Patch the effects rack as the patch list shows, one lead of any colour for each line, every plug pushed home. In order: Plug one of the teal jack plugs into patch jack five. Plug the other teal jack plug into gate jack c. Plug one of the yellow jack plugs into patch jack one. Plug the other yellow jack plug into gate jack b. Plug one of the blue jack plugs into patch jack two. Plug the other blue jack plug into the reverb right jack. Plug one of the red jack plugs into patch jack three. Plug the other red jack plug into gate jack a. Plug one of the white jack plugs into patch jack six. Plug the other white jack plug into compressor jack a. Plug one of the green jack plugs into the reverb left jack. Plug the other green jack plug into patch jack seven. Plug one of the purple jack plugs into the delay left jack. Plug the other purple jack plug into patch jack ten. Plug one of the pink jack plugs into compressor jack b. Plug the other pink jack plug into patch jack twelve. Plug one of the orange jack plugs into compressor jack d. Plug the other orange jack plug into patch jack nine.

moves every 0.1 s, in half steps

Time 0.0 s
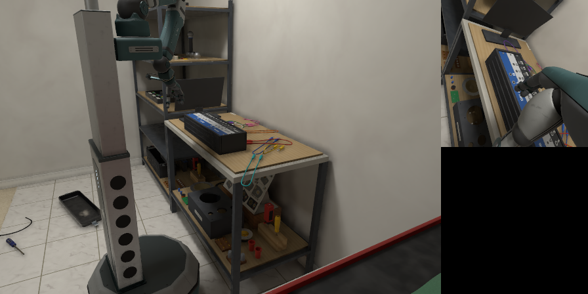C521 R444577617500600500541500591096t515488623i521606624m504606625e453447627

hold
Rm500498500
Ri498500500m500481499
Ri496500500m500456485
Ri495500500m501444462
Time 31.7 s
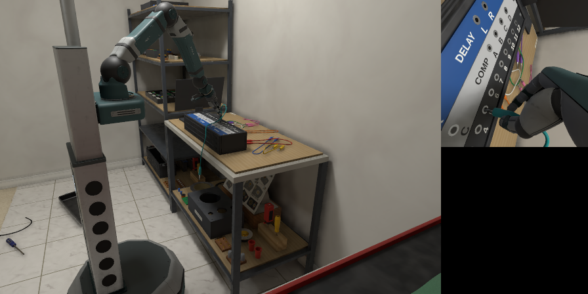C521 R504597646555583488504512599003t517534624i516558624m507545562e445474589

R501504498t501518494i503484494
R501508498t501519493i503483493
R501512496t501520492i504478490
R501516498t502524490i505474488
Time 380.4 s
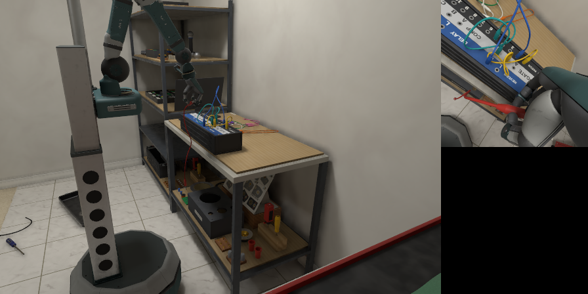C521 R467575596466593486586537535003t517534606i518558608m507545563e412445569

hold
hold
hold
hold
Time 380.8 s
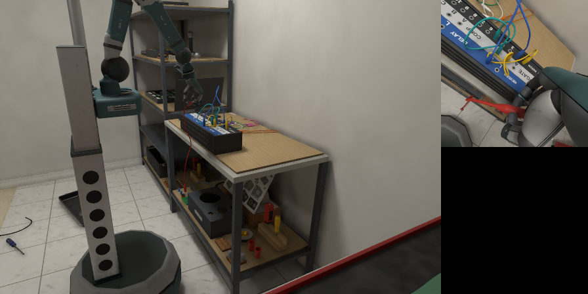C521 R467575596466593486586537535003t517534606i518558608m507545563e412445569

hold
hold
hold
hold
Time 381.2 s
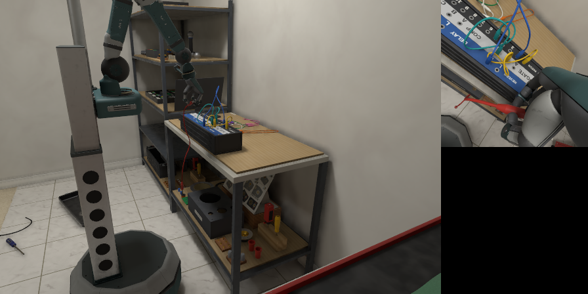C521 R467575596466593486586537535003t517534606i518558608m507545563e412445569

hold
hold
R514506474502516500500
R527514451504532499500
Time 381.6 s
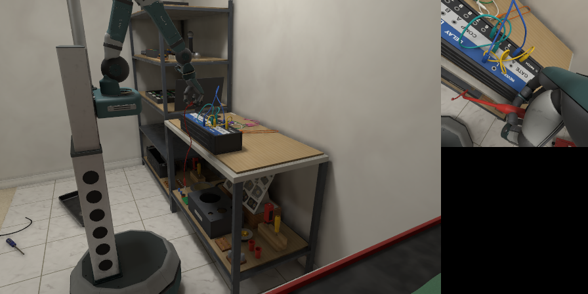C521 R469576593465593489588537529003t517534606i518558608m507545563e412446569

R534518436505540497500
R537518432505538497500t500506498i501494497
R539518433505538497500t500507497
R543520433505540495500i502493496
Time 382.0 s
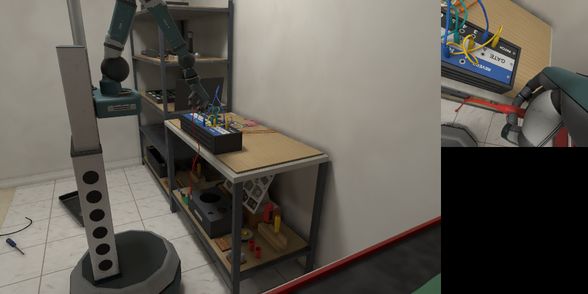C521 R476579581465594502594535505002t517534606i518558608m507545563e418447567

R553522442506538493500
R563522452506536491500i501493496
R573522473509530488500t501507497
R579520492507524485500
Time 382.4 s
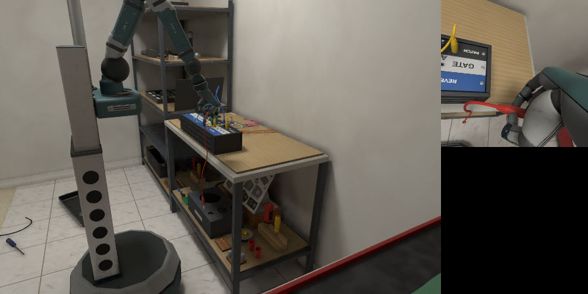C521 R490584574473595515594529484002t517534607i518557607m507545563e428451564

R579518511508516483500
R579516521508514483500
R578518529510512484500
R575520532510510484500
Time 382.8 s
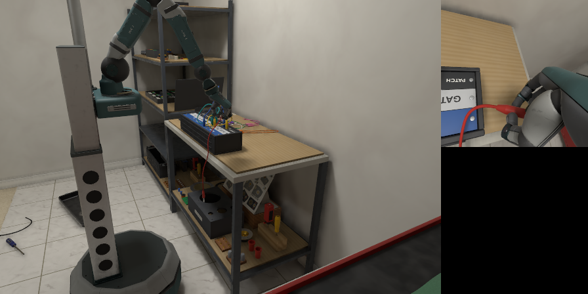C521 R506588579485596523595520476002t517534607i518557607m507545563e438456566

R573522534510508484500i501494497
R572524536510506484500t501506497i501495497
R570526537510506484500i501496498
R567530539510504484500
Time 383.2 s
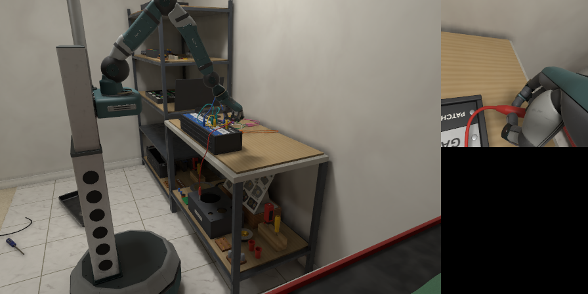C521 R521593587497595530596512473003t517534607i519558608m507545563e448464569

R565530540509504486500i501495497
R565532540509504486500
R563534540509502488500
R559538539509502488500
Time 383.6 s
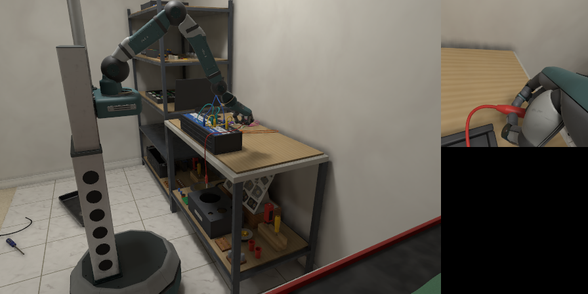C521 R535600596505593535596505472003t517534606i518558608m507545563e457474573

R557540539506500489500t501507497i501494497
R553544538506500489500t502506497
R549548537504498491500t502505498i501495498
R545552536504498493500i501495497
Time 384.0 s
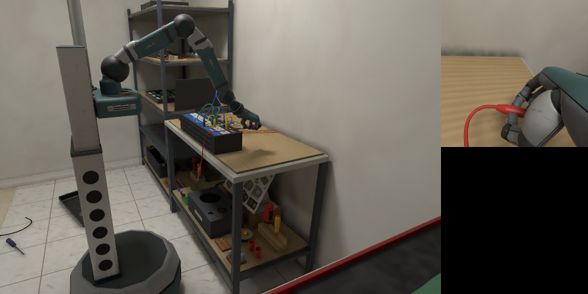C521 R546609604511592539596500473003t517534606i518558608m507545563e465486577

R541554535501496494500
R540556533501496494500i501496498
R536558530501496494500t501503499i501497499
R531558525m500500501
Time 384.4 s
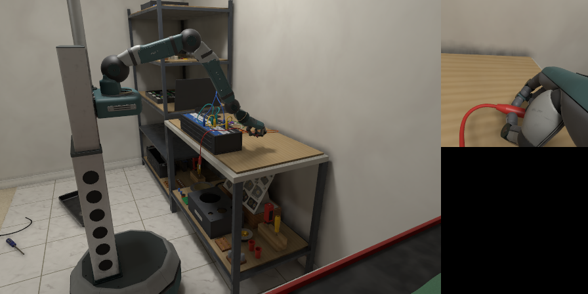C521 R554621611513591540597497476003t517534606i519558608m507545563e471500581

R522558519500498498500t501504499i501496498
R512558511t501503499i500496498
R507556506500500498500m500500501
R503548503500500498500
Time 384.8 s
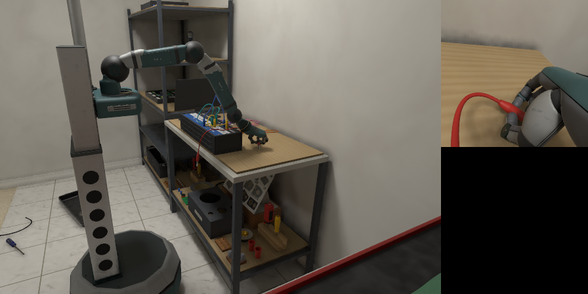C521 R557632614512591540597497477003t517534606i518558608m507545564e474513583

R502530500
Rt501504498
Rt501505497i501495497m500500499
R497512495t501506497i501494497
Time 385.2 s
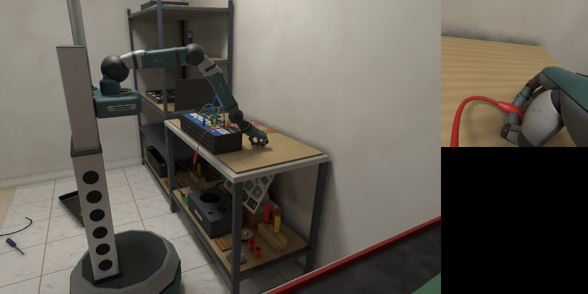C521 R556634615509592539598500478003t517534606i518558608m507545564e474515584

hold
Rt501507497i501493496m500500499
hold
hold
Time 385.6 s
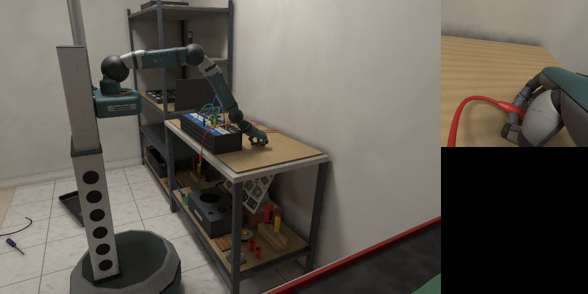C521 R557634614509592539598499478002t517534606i518558608m507545563e474515584

hold
R494500501
R494492507
R494490509
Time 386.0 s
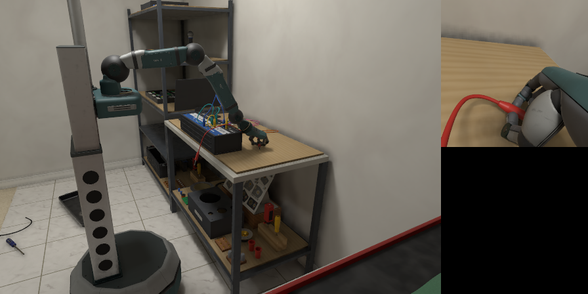C521 R557633613510591539597499477002t517534606i518558608m507545563e474514583

hold
hold
hold
R500502492
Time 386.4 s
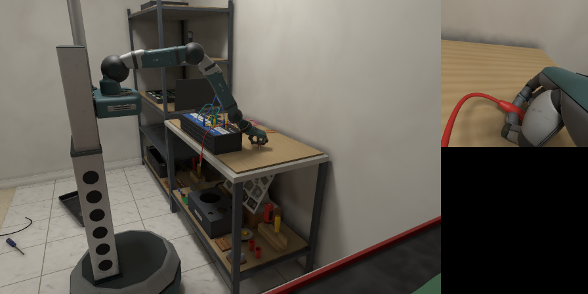C521 R556632615511591540597498478002t517534606i518558608m507545563e474514584

Rt501505498i501495498
Rt500501500i500499500
Rt500498500i500501500
Rt500496500i500503499
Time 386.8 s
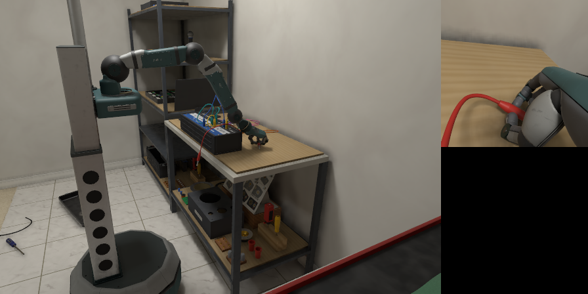C521 R556632615511591540597498478003t517534606i518559608m507545563e474514584

Rt500494500i499507499m500500501
Rt500493501i499508499m500499505
Ri499505500m500498507
Rt500498500m500498508
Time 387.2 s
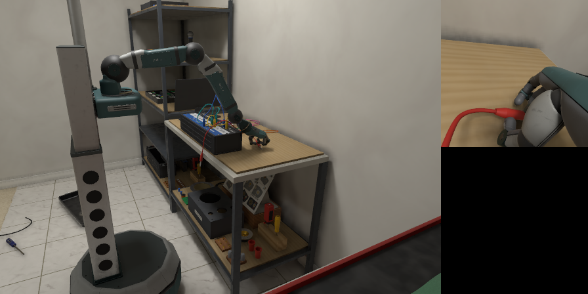C521 R557633613511591540597498477014t517526607i517567607m507543568e474514583

Rt500501500m500500506
Rm500501504
Ri500499500
hold
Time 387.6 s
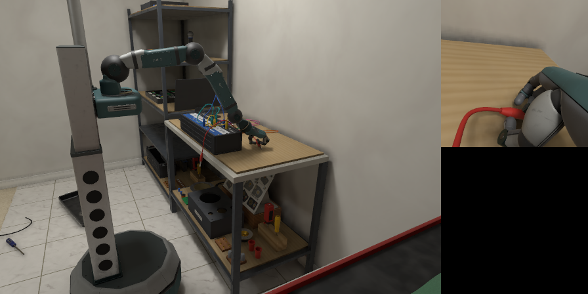C521 R556633615511591540597498478013t517527607i517566607m507544573e474514584

hold
hold
R504480491498500498500m500500501
R507454487497496497500
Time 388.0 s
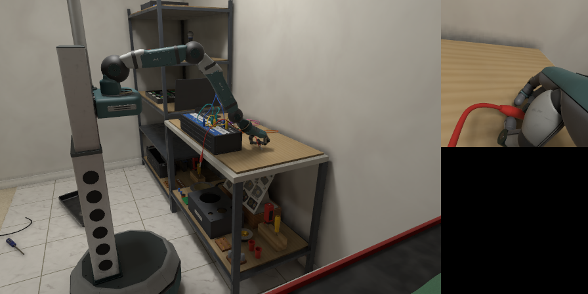C521 R557630612511592539597498478013t517527607i517566607m507544574e474513583

R508434483492494498500
R501430476489494504500
R493426466488494508500
R484424460485492511500
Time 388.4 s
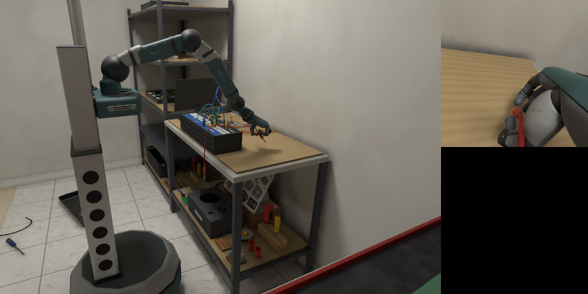C521 R556616606507595532598499482013t517527607i517566607m507544574e471500580

R479424455485492513500
R477420452485490515500
R476418450485490515500
R476420452484490515500t501499499
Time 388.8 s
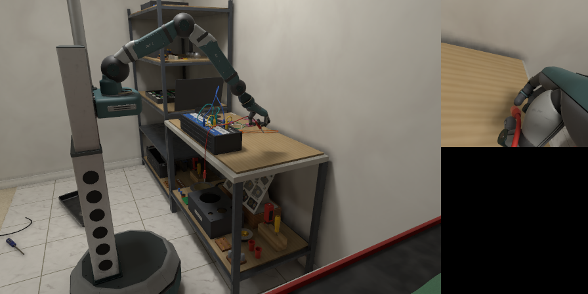C521 R552602597498597523599505487013t517527607i517566607m507544574e465485575

R484448468
R495478487497498505500
hold
Rt500502500i500498500
